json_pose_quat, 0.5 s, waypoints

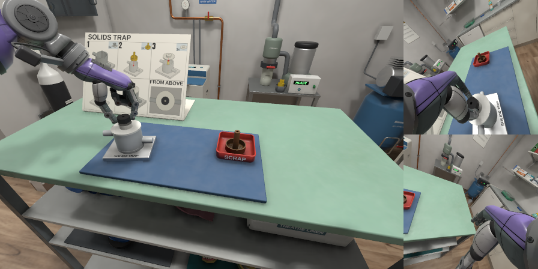R 388 -161 217, 0 0 -100, 91 -42 0, 96, tips 15 -12 123, 21 106 124, 4 106 125, -13 107 122. L 493 362 113, 0 0 -100, -71 70 0, 13, tips 16 -28 124, 15 -68 125, 6 -43 65, -10 -42 57. Head 22 34. Camera 204 33 325, 77 31 -56, 38 -93 0
{"right": {"position": [0.388, -0.161, 0.217], "rotation": [0.001, 0.843, 0.538, 0.001], "gripper": 0.096, "thumb": [0.015, -0.012, 0.123], "index": [0.021, 0.106, 0.124], "middle": [0.004, 0.106, 0.125], "ring": [-0.013, 0.107, 0.122]}, "left": {"position": [0.493, 0.362, 0.113], "rotation": [0.001, 0.386, -0.922, -0.001], "gripper": 0.013, "thumb": [0.016, -0.028, 0.124], "index": [0.015, -0.068, 0.125], "middle": [0.006, -0.043, 0.065], "ring": [-0.010, -0.042, 0.057]}, "head": [0.385, 0.595]}

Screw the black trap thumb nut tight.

{"left": {"position": [0.493, 0.362, 0.114], "rotation": [0.000, 0.400, -0.917, -0.003], "gripper": 0.017, "thumb": [0.016, -0.025, 0.125], "index": [0.015, -0.070, 0.126], "middle": [0.006, -0.043, 0.066], "ring": [-0.010, -0.041, 0.058]}}
